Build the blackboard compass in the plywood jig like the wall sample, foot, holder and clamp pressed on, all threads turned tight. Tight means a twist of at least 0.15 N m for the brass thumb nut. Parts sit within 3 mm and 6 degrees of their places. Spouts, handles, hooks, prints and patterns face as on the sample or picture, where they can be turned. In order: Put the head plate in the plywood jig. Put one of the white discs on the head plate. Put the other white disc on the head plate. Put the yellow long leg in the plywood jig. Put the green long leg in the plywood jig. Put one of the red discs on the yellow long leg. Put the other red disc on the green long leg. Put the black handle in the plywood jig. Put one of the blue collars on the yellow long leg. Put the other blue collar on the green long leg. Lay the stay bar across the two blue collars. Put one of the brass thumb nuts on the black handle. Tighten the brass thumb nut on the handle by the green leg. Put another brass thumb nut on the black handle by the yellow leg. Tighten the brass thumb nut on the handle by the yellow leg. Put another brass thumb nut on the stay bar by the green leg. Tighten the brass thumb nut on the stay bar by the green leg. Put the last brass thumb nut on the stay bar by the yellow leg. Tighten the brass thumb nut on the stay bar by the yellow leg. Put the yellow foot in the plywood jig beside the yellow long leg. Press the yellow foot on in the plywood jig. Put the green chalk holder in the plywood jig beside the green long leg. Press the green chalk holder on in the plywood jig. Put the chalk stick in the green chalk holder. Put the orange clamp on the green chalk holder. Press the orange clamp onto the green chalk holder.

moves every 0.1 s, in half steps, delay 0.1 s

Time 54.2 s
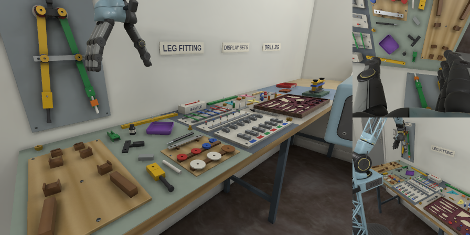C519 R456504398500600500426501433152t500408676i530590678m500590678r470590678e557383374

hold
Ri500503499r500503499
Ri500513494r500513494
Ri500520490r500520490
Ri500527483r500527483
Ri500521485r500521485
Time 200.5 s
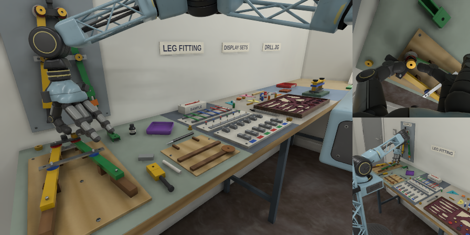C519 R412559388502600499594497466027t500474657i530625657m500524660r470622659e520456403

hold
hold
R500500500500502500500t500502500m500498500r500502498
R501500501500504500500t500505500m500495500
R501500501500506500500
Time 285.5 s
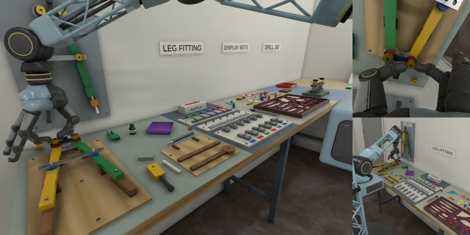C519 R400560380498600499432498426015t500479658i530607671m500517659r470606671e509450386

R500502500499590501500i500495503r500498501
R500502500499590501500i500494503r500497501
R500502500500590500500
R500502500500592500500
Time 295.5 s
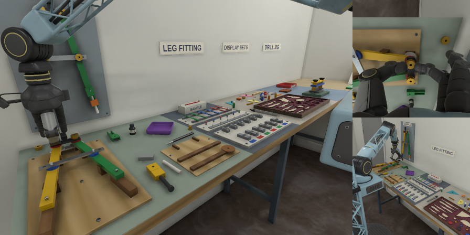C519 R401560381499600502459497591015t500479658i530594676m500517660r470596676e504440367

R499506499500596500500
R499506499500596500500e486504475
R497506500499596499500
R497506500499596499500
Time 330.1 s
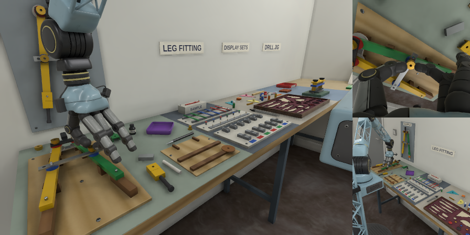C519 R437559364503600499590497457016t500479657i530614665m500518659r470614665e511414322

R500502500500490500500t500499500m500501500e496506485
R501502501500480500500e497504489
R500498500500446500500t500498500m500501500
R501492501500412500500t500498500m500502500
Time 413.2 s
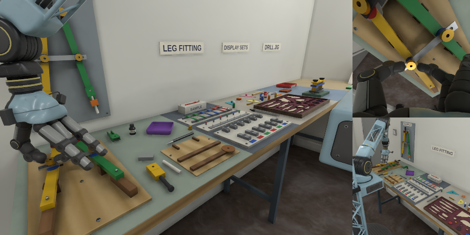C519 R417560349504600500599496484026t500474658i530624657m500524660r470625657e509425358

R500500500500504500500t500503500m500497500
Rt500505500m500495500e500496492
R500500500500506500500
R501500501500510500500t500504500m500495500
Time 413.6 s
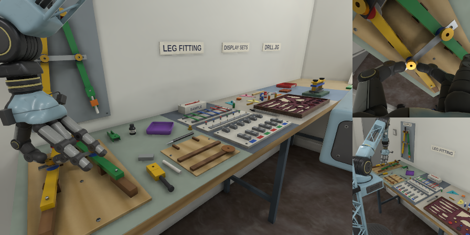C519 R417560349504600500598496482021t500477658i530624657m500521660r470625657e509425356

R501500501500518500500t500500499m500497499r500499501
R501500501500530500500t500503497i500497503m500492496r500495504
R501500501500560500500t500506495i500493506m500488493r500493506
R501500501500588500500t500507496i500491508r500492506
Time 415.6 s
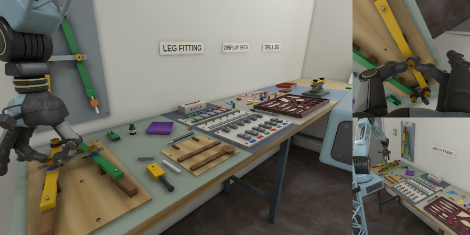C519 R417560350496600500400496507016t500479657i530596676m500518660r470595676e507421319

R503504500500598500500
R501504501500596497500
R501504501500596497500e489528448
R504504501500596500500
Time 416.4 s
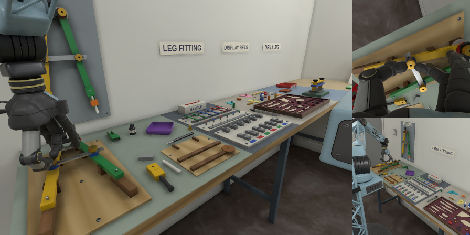C519 R418560350499600503488497599016t500479658i530596676m500517659r470595677e504429299

R501504501500504500500e497510492
Re499506496
hold
Rt500506497i500499500m500490495
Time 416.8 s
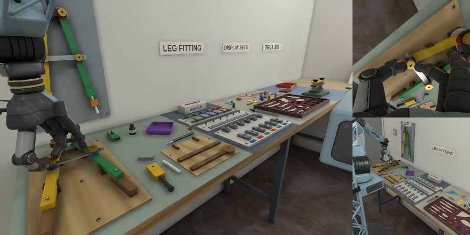C519 R418560350500600503500497600016t500478658i530596676m500517659r470595677e503431297

R501504501500496500500t500502499m500496498
R501504501500494500500t500499500i500501500m500500501
R501502501501490499500i500501500m500501500
R501502501501484499500t500499500
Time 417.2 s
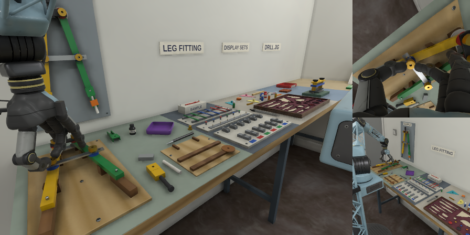C519 R418560350500600503498497600017t500477658i530596676m500518660r470595677e503431297

R500500500500456500500t500499500m500502500
R501494501500426500500t500497500m500503500
R500490500500408500500t500495500m500505500
R499490499500402500500t500496500i500502499r500502499e509472542
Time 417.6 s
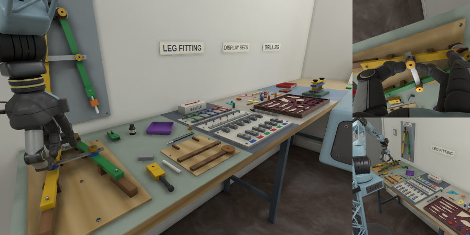C519 R418559350499600504462496592022t500475657i530596676m500520659r470595677e504428301

R499494499499400499500t500499500i500515492r500516491e509474545
R500496500500402500500i500520487r500520488
R501498501500402500500i500519487r500519488
R503498500500402500500i500513490m500500501r500514490
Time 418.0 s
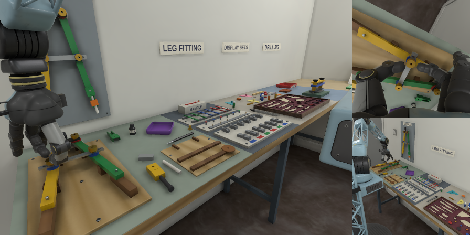C519 R417558350497600502411496545027t500473657i530611667m500524659r470610668e506422310

R500500500499402499500i500510493r500510492e506488551
R499498499499402499500i500506495r500507494
R499498499500402500500
R500500500500402500500
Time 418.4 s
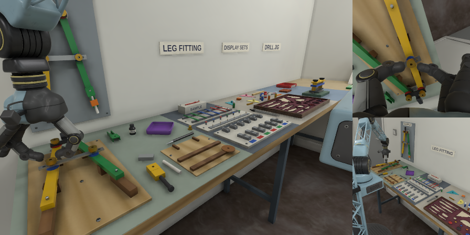C519 R417558349497600499405497468027t500474657i530624658m500524660r470623658e508419324

R501500501500400500500i500501499
R500500500499398501500e503498551
R500498500499398501500
R501500499500398500500
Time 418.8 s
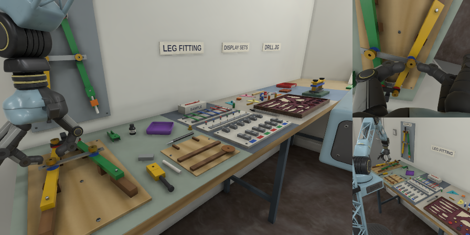C519 R417558349498600497451497413027t500474657i530624657m500524660r470624657e509418334

R500500500500398500500
R500500500499398499500
R500500500500398500500e501510542
R500500500500398500500
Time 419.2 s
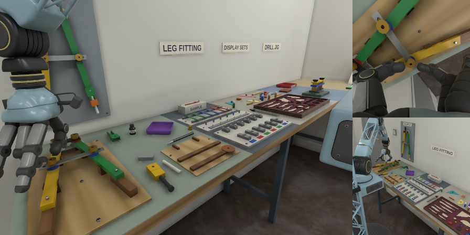C519 R417558349501600497513497401027t500474657i530624657m500524660r470624657e509419342

R501502499500398500500
R500506503500398500500e499514538
R500510500500398500500
R500510497500398500500
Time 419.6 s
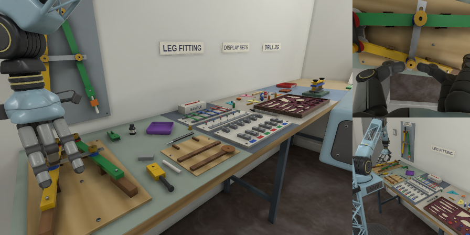C519 R417559350503600498576497435027t500474657i530624657m500524660r470624657e509422350

R500510500500406500500
R500504503500442500500
R500500500
R501500499
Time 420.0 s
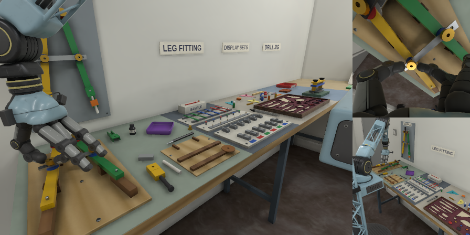C519 R417560349504600500599496483027t500474657i530624657m500524660r470624657e509425357

hold
hold
Rm500499500
Rt500504501m500496500
R500500500500504500500t500505501m500495500
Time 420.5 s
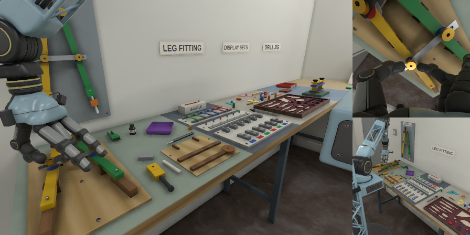C519 R417561349504600500598496483025t500474658i530624657m500522660r470624657e509425357

R500500500500506500500t500505500m500495500
R500498500500510500500t500504500m500499500
R501498501500518500500t500500499m500497498
R501500501500530500500t500502498i500496504m500492496r500497503
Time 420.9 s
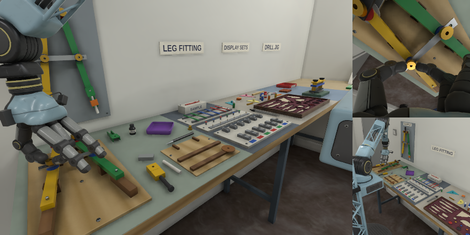C519 R417560349504600500597496475019t500478659i530624657m500520661r470624657e509425356

R500500500500558500500t500505496i500493506m500487493r500494505e498492476
R500500500500586500500t500507496i500493506m500487493r500492506
R500498500500602500500t500508496i500492506m500487494r500492506
R501498501500604500500i500492506r500492506e498488459
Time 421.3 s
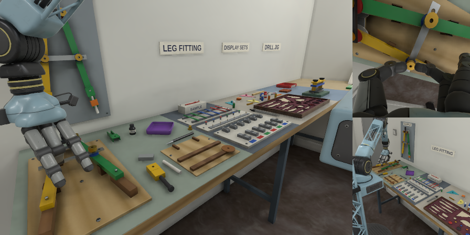C519 R417561349503600498576497436016t500478657i530618663m500518659r470617663e509423352

R501498501500604500500i500492506r500492505
R500500500500604500500i500492505m500487494r500492505
R501500501500604500500i500492505r500492505
R501500501500604500500i500493504r500492505e498492451
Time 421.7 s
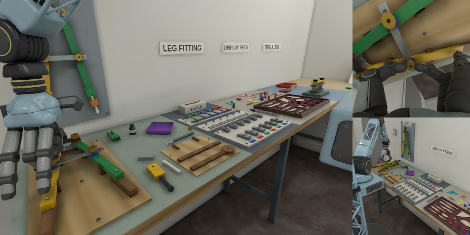C519 R417561349500600497503497400016t500478657i530607670m500518659r470606670e508421342

R501500501500604500500i500493504r500492504
R501500501500604500500i500494503r500492504
R501500501500604500500i500495502r500493503
R503500500500602500500e496500443
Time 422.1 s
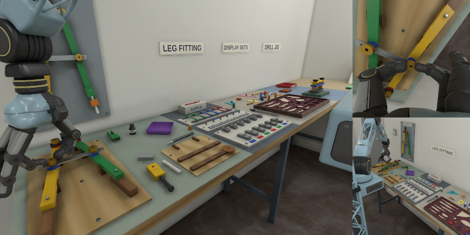C519 R417561349498600497441497419016t500478657i530600674m500518660r470598674e508420334

R503500500500600500500i500496502
R503500500500600500500
R504500501500600500500
R504500501501600499500
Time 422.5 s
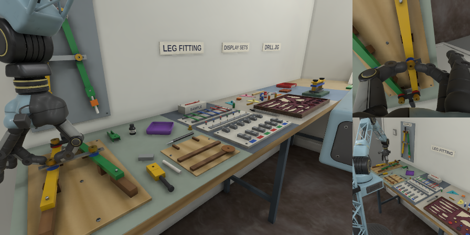C519 R417561350496600499402496479016t500479657i530596676m500518660r470595676e507420324

R503500500501598499500e492514442
R503500500500598500500
R503502500500598500500
R503502500500598500500e492524445
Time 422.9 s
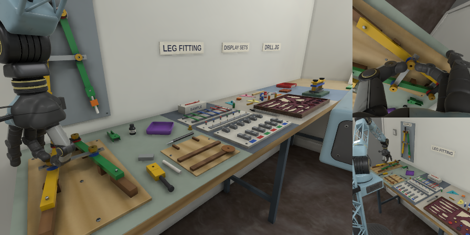C519 R417560350497600501412497547016t500479657i530595676m500518660r470595676e506423313

R503502500500596500500
R503502500500596500500
R501500501500596500500
R501500501501582499500
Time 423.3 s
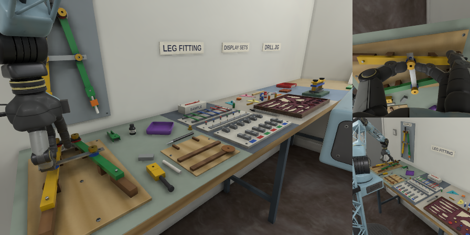C519 R418560350499600503463497593016t500478657i530595676m500518660r470595676e504427303

R501502501501546499500
R501502501500516500500
hold
hold
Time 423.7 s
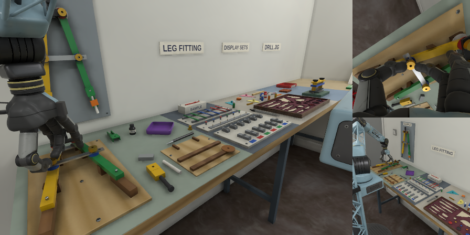C519 R418560350500600503491497600016t500478657i530595676m500518660r470595676e503431299

R501500501500496500500t500505498m500492497
R501500501501494501500t500501500m500498500
R501500501503492500500t500499500m500501500e501502490
R500498500504484501500
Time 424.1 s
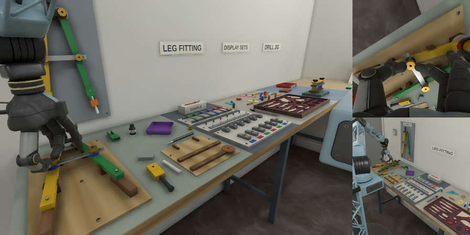C519 R418560350500600504488496599018t500477658i530595676m500518660r470595676e503430299

R500496500504454501500t500499499m500501499
R500492500504424501500
R501494501506406503500t500496500i500502499m500504500r500502499
R501502499504404504500t500495500i500514492m500505500r500513493e515466539
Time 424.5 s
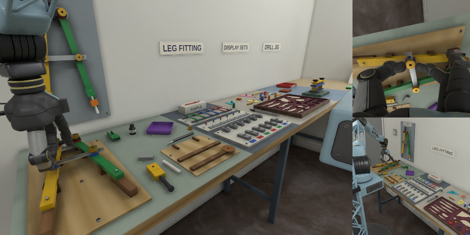C519 R418560350496600506445493583022t500476657i530595676m500520660r470595676e505425302

R501506499503406503500t500497500i500521487r500517491
R500510500503412503500i500522486r500520488
R500506500501442504500i500515489
R501504501500476503500t500500501i500509493r500511492
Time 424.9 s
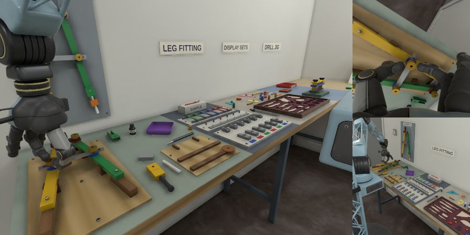C519 R417561350491599505409490541028t500473657i530618663m500524660r470614665e507421310

R501500499i500505496r500508494
hold
Rt500502500i500501499m500499500r500502498
Rt500505500m500495500r500501499
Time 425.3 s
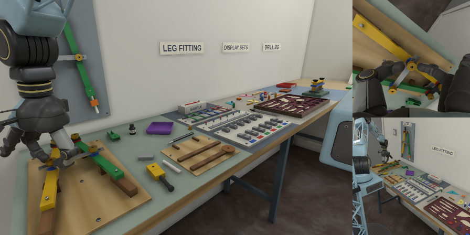C519 R418561350490599504408489537029t500473658i530624658m500524660r470624657e508420312

R501498501t500505500
Rt500504500m500495500
Rt500503500m500501500r500502498
R501500501t500503500
R501500501500502500500t500504500
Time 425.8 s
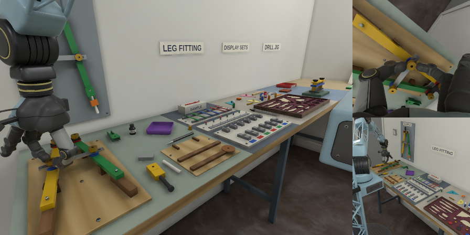C519 R418561350490599504408489537021t500478658i530623659m500522661r470623659e508420312

R501500501500514500500t500504497i500500499m500488495r500501499
R500500500500528500500t500511493i500497503m500475487r500498502
R499500499500536500500t500517488i500494505m500467478r500494505
R501500499500540500500i500493506m500469480r500492506
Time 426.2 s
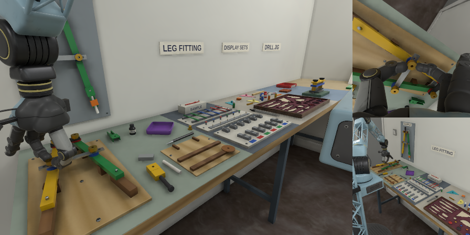C519 R418561350491599505412489546016t500480657i530620661m500520659r470621661e507421310

R501500499500540500500t500518489i500492506m500469480r500492506
R501500499500540500500i500493505r500494504e494516466
R500498500500540500500i500496503
R500498500500538500500
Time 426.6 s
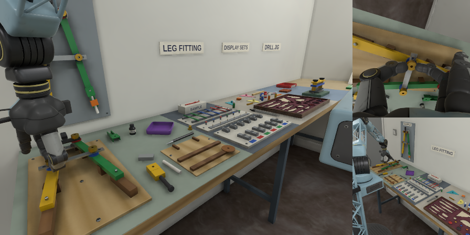C519 R418562350492599507428489568015t500481657i530609669m500519659r470608670e506423304

R501498501500536500500
R501498501500532500500i500500499r500503498
R501500501500520500500
Ri500499501
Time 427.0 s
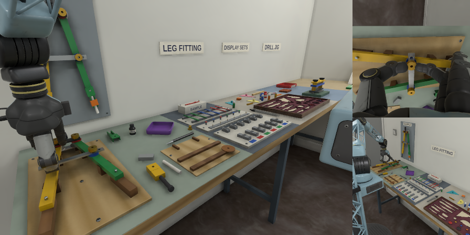C519 R418561350494599509447489584015t500481657i530608670m500519659r470604673e506426300

Ri500493504
R500498500500502500500
Ri500497502
Ri500497501
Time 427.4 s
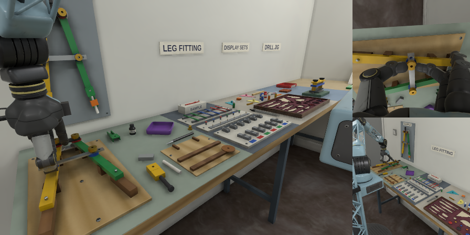C519 R418561350495599509449489585015t500481657i530602673m500519659r470604673e505427299

R501500501500504500500
R501500501500514500500i500499500
R501500501500528500500i500497501
R501500501500536500500
R500500503500536500500i500496502
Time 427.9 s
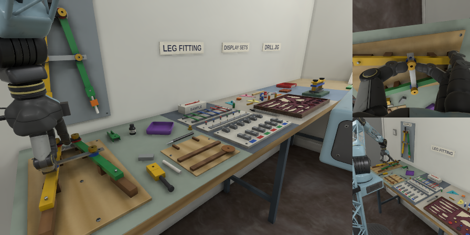C519 R418561350496599510459489591015t500481657i530598675m500519659r470604673e505428297

R497500500499524501500
hold
R494498500t500518489i500499500m500472482
hold
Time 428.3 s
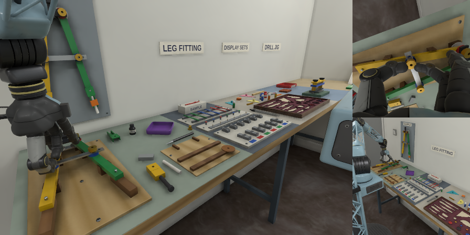C519 R419561350497599510472490596013t500481657i530595676m500517658r470604673e505429296

hold
R494498500500514500500e496514487
R493498499500526500500
R493498499500534500500
R493498499500532500500
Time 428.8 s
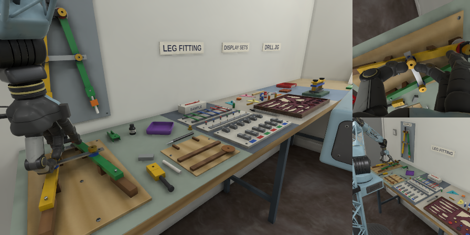C519 R419561350498599510484490598012t500481657i530595676m500516658r470604673e504431293

R492498500500522500500
hold
hold
R492498500500514500500
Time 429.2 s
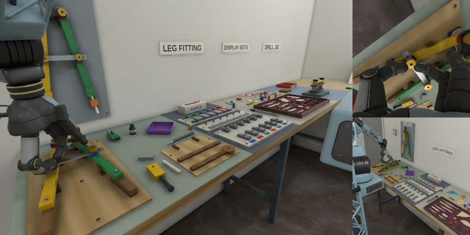C519 R419561350499599510496490599012t500481657i530595676m500516658r470604673e504432292

R492498500500528500500
R492498500501536499500
R489498500500534500500
R487498502500522500500
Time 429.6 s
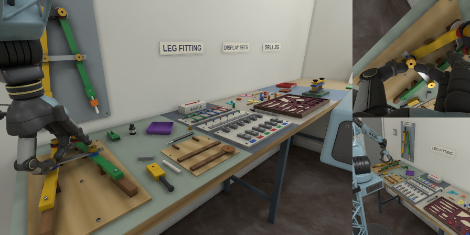C519 R420561349502599511514489599011t500481656i530595676m500515658r470604673e503435290

hold
hold
Rt500512493m500480488r500503498
Rt500504498m500493497r500501499
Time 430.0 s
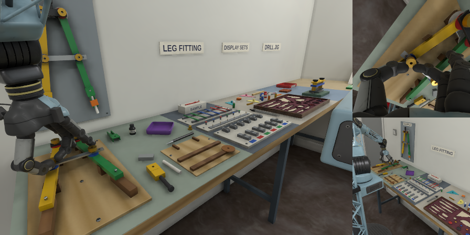C519 R420562349502599510520490597008t500482656i530595676m500513658r470604673e503435289

Rt500499500m500499500r500501500
R485498504m500500499
Rt500500499m500500499r500502499
Rt500500499
Rt500499499i500502499m500501499r500501500
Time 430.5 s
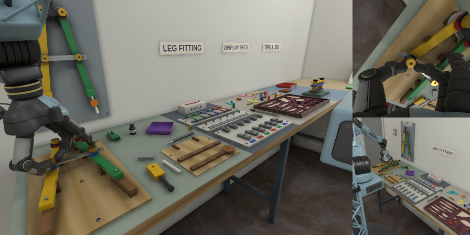C519 R419561349502599510520489597016t500478657i530595676m500517659r470605672e503435289

Rt500495501i500511494m500505500r500507495
Rt500494501i500517491m500507500r500508494
Rt500494501i500517490m500507501r500515489
Rt500495501i500515490m500503501r500514489
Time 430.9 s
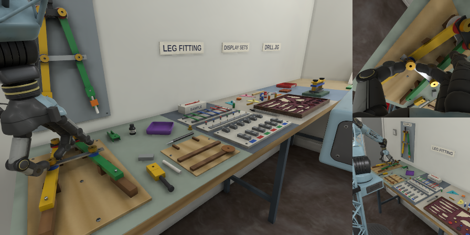C519 R418561350502599510520489597024t500474657i530605671m500522659r470607671e503436290

Rt500496501i500513490r500510493
Ri500510492r500505496
Rt500502501r500505496
Rt500503500r500506495
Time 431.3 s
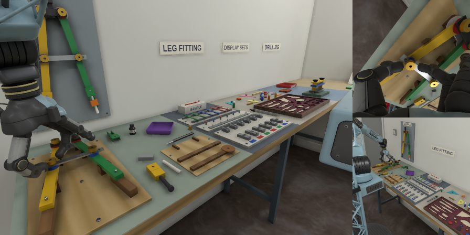C519 R418561350502599510520489597032t500470658i530622659m500525660r470619662e503436290

hold
Rr500503497
Rt500501500
Rr500502498
R500498500500496500500r500504496
